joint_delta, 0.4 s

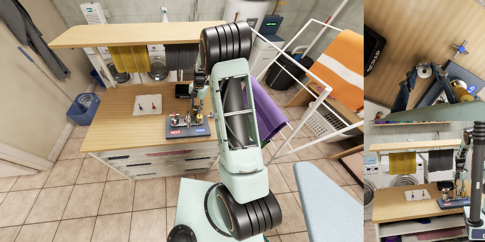R joints -23 44 -13 89 11 48 37, 570 136 41, 0 0 -100, -51 -86 0, 47. Torso joints 368. Camera -7 146 646, 60 9 -80, 15 -99 0

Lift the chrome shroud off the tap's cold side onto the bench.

R500500500501500500500515
